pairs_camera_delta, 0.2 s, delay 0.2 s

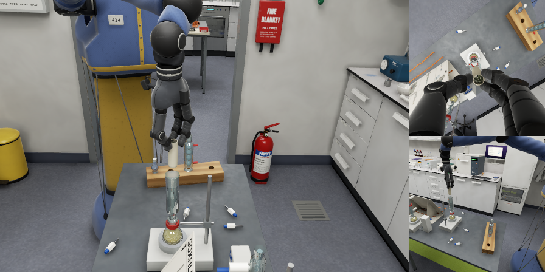R -84 12 878, -1 85 52, 56 -43 71, 13, tips 0 -18 176, 15 18 178, -15 17 178. Camera 838, 4 -88 -47

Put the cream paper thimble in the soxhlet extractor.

position x=-1 y=+7 z=+2 rotation rx=-0.7 ry=+0.5 rz=-0.1 grip=-13 thumb thumb_x=+0 thumb_y=+8 thumb_z=-3 index index_x=+0 index_y=-8 index_z=-3 middle middle_x=+0 middle_y=-6 middle_z=-2
